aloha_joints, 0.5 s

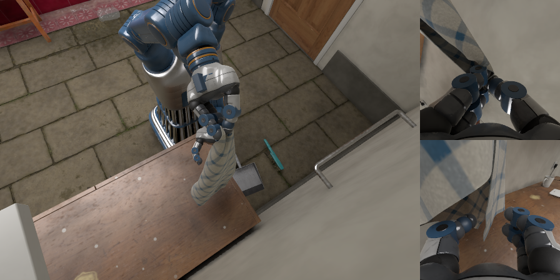R joints -21 48 -8 119 57 -78 67, 561 -187 973, 77 -60 -21, -62 -79 0, 40, tips 0 -32 116, 15 30 118, -16 31 118. L joints -64 48 -32 59 140 -35 97, 604 -201 1305, 91 -17 -37, 39 65 66, 0, tips 0 4 115, 18 -8 120, -18 -9 120. Torso joints 144. Camera 742 -346 1675, -31 26 -91, 52 85 7
[-1.117, 0.835, -0.565, 1.029, 2.449, -0.614, 1.702, 0.00, 0.000, 0.004, 0.115, 0.018, -0.008, 0.120, -0.018, -0.009, 0.120, -0.365, 0.843, -0.136, 2.080, 0.991, -1.369, 1.170, 0.34, 0.000, -0.032, 0.116, 0.015, 0.030, 0.118, -0.016, 0.031, 0.118, 0.144]

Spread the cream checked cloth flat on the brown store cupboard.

[-1.117, 0.836, -0.565, 1.029, 2.449, -0.614, 1.702, 0.00, 0.000, -0.004, 0.110, 0.016, -0.002, 0.116, -0.016, -0.001, 0.116, -0.364, 0.840, -0.137, 2.071, 0.989, -1.361, 1.161, 0.23, 0.000, -0.025, 0.116, 0.015, 0.024, 0.118, -0.016, 0.023, 0.118, 0.144]
